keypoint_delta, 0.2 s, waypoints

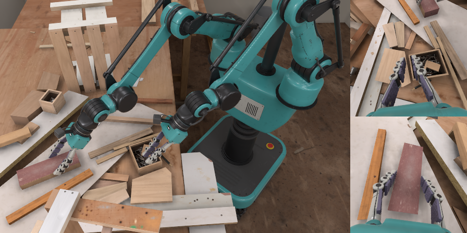R -402 892 564, -62 69 -36, -48 3 88, 68. L -67 843 565, -61 75 -27, -40 0 92, 18. Camera 943, 2 75 66, 100 -3 0

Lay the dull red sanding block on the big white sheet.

R500502499508500488493499514 L498509499501499499502500500
